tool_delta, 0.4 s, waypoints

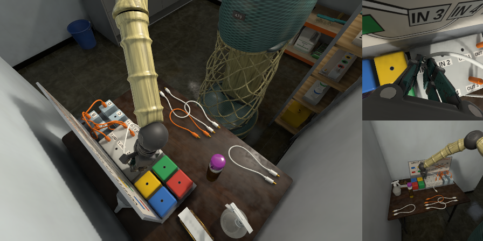R -195 685 208, -41 91 -10, -25 -1 97, 15. Base. Camera 801, -3 86 51, 100 4 0

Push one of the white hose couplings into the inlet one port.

R503500497500466500485 B500500500
